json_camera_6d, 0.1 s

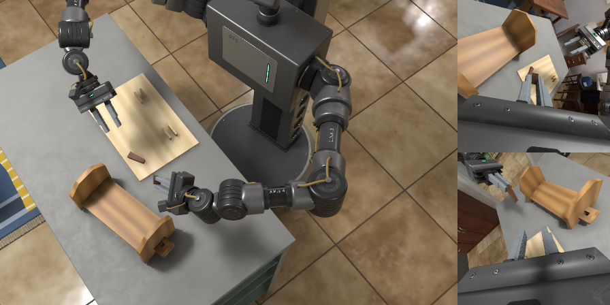R -349 -80 1512, 44 86 27, -90 41 16, 30. L -197 87 1449, -67 -25 70, 18 -97 -18, 11. Base. Camera 1544, 1 -44 -90
{"right": {"position": [-0.349, -0.080, 1.512], "rotation": [-0.031, 0.311, -0.950, -0.896, 0.413, 0.165], "gripper": 0.030}, "left": {"position": [-0.197, 0.087, 1.449], "rotation": [-0.718, -0.003, -0.696, 0.175, -0.969, -0.176], "gripper": 0.011}, "base": [0.000, 0.000, 0.000]}

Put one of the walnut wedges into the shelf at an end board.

{"right": {"position": [-0.370, -0.082, 1.503], "rotation": [-0.239, 0.242, -0.940, -0.813, 0.480, 0.331], "gripper": 0.030}, "left": {"position": [-0.167, 0.136, 1.412], "rotation": [-0.745, -0.238, -0.623, 0.302, -0.953, 0.003], "gripper": 0.000}, "base": [0.000, 0.000, 0.000]}
